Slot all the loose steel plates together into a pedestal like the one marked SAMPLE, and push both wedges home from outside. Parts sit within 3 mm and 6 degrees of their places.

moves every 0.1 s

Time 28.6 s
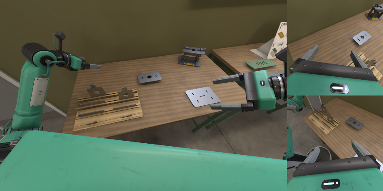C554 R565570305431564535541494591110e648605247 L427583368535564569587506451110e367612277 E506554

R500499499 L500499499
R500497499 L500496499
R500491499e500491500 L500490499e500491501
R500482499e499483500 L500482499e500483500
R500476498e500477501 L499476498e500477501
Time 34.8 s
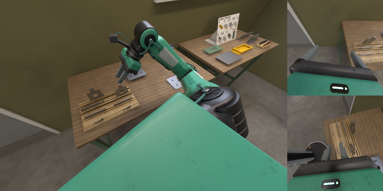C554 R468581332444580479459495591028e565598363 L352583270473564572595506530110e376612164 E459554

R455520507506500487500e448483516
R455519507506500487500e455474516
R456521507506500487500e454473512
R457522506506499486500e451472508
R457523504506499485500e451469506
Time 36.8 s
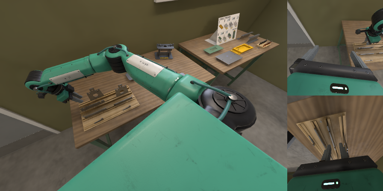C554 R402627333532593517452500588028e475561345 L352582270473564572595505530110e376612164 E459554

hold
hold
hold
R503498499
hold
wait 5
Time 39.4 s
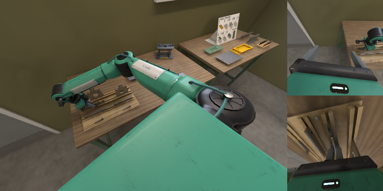C554 R413648335533592520450499587005e482571350 L352582270474564572595505530110e376612164 E459554

hold
R501498500
R501493499
R501487499
R502478500
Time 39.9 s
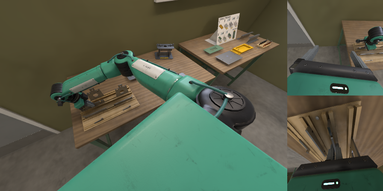C554 R413646334533592519450499587004e482570350 L352582270474564572595505530110e377612164 E459554

R502472500
R501475500
R502483499
R502491499
hold
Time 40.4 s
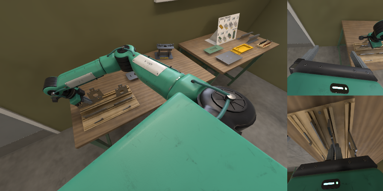C554 R413636335533592519450499587004e483564352 L352582270474564572595505530110e376612164 E459554

hold
R501491500
R502482500
R505471502
R510463506e506474507
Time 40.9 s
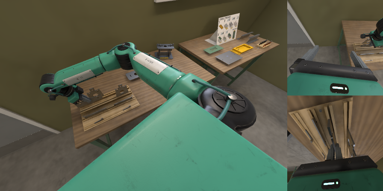C554 R414629335533592519450500587004e484561353 L352582270474564572595505530110e377612164 E459554

R519458513e515462513 Le501500501
R528460519e524455516
R537469526e534465520
R542480530e541480522
R546491533
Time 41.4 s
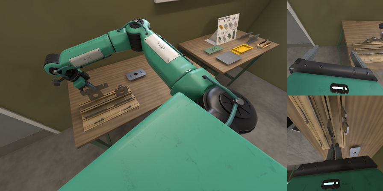C554 R429613347533593519450499587004e500543363 L352583270474564573595505530110e377612164 E459554

R546497534
R546503533
R545506532
R546508531
R547508529
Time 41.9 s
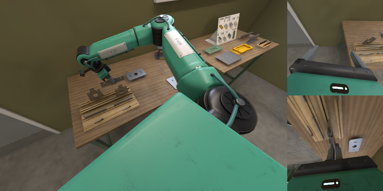C554 R451614363533592519450500587004e525543373 L352583270474564573595505530110e377612164 E459554

R549508528
R550508527500501500500
R550508525e546501502
R550507523500500500500
R550507522
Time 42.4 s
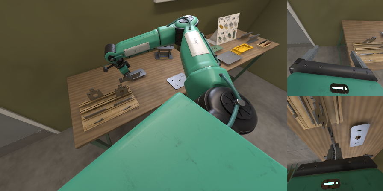C554 R479620380533593519451500587004e552544375 L352583270474564572595505530110e376612164 E459554

R551508520
R552508518
R552507517
R553507516
R553508514
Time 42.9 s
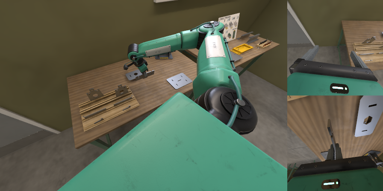C554 R507625390533593519451500587004e580548370 L352583270474564572595505530110e376612164 E459554

R553508513500501500500
R553507512
R554507510
R554507509
R554507508
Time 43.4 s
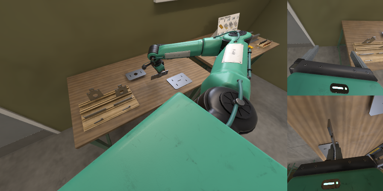C554 R537630397533593518451500587004e604552357 L352583270473564572595506530110e376612164 E459554

R555507507
R555507506501500500500
R554506506
R554507506
R553509506
